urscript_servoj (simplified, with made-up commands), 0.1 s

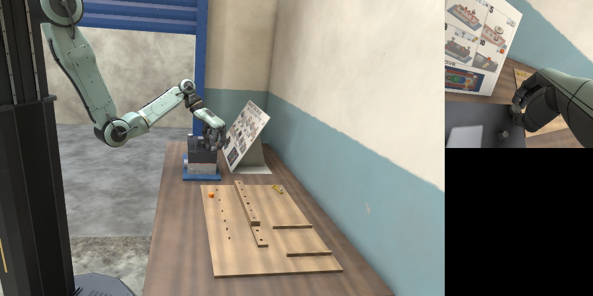R joints -57 15 104 -36 -99 55, 457 384 938, 3 0 -100, 99 -16 3, 17, tips 12 37 148, 31 73 149, 9 72 150, -13 51 67. Torso joints 703. Base. Camera 748 -782 1343, -20 92 -32, 97 23 7
servoj([-1.0032, 0.2570, 1.8141, -0.6205, -1.7292, 0.9546])
rq_move(218)
set_thumb([0.012, 0.037, 0.148])
set_index([0.031, 0.073, 0.149])
set_middle([0.009, 0.072, 0.150])
set_ring([-0.013, 0.051, 0.067])
set_torso([0.703])
set_base([0.000, 0.000, 0.0000])

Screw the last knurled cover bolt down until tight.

servoj([-1.0039, 0.2579, 1.8125, -0.6207, -1.7296, 0.9561])
rq_move(204)
set_thumb([0.014, 0.033, 0.148])
set_index([0.031, 0.078, 0.149])
set_middle([0.009, 0.078, 0.150])
set_ring([-0.013, 0.051, 0.068])
set_base([0.000, 0.000, 0.0002])
